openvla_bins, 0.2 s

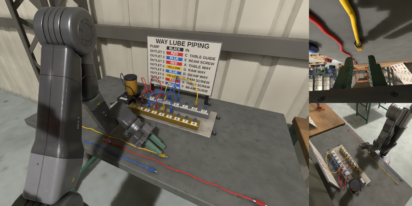R 23 188 670, 75 66 -1, 43 -48 76, 24. Base. Camera 1356, 0 -85 -53

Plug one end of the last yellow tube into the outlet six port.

130 140 135 128 128 128 56 128 128 128
